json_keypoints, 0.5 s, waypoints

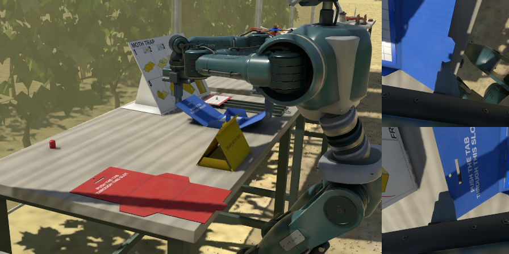R 567 -81 68, 0 -1 -100, -99 -14 0, 0. L 230 -131 59, -1 -1 -100, -99 -14 1, 0. Base. Camera -351 1338 503, 49 -81 -30, -85 -52 2
{"right": {"points": [566.5, -79.3, 188.3, 576.9, -79.6, 68.3, 557.0, -82.3, 68.3]}, "left": {"points": [230.6, -129.6, 179.0, 220.0, -132.0, 59.1, 239.8, -129.2, 59.0]}, "base": [0.0, 0.0, 0.000]}

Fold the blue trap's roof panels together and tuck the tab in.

{"right": {"points": [543.9, -83.9, 222.7, 553.1, -83.0, 102.7, 533.3, -85.7, 102.8]}, "left": {"points": [238.9, -128.5, 210.4, 262.0, -125.7, 92.2, 281.2, -123.0, 97.8]}}
